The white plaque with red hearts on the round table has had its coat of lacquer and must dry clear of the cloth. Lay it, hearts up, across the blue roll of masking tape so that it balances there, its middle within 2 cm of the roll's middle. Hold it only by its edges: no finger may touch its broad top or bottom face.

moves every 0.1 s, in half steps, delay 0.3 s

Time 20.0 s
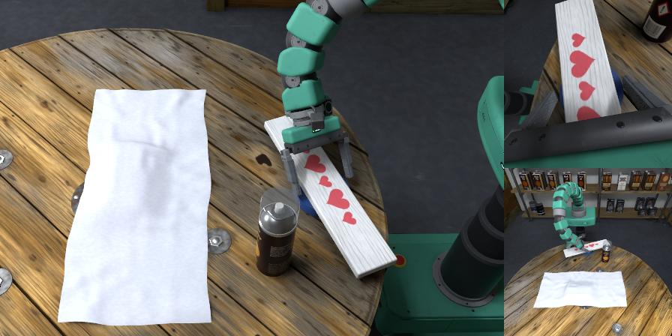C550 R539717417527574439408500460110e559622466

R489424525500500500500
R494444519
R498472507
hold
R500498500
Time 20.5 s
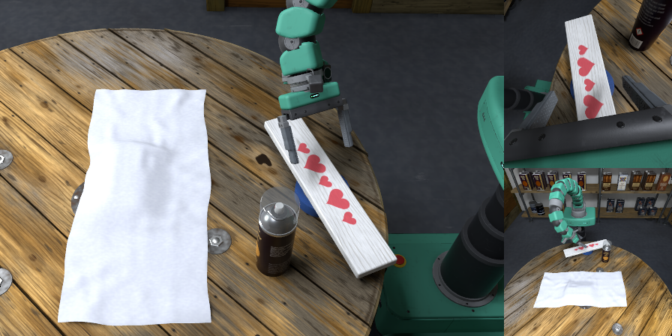C550 R536699424526575439408500460110e564611469

hold
hold
hold
hold
hold
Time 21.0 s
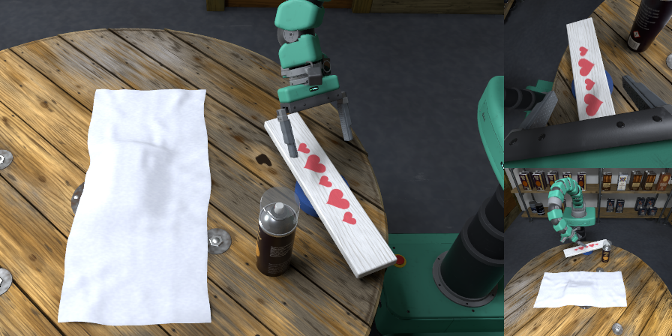C550 R536697424527575439408500460110e564609470

hold
hold
R502498499
hold
hold
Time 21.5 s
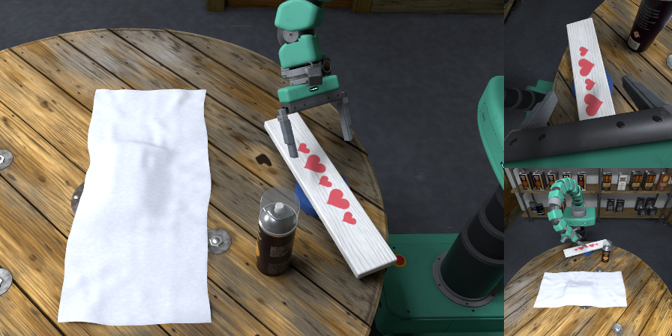C550 R536697424527574439408500460110e564609470

hold
hold
hold
hold
hold
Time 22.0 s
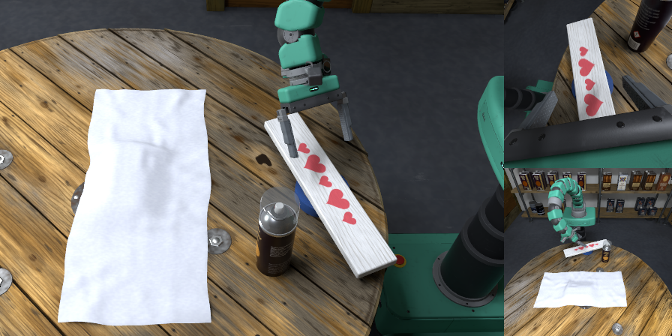C550 R536697424527574439408500460110e564609470

done
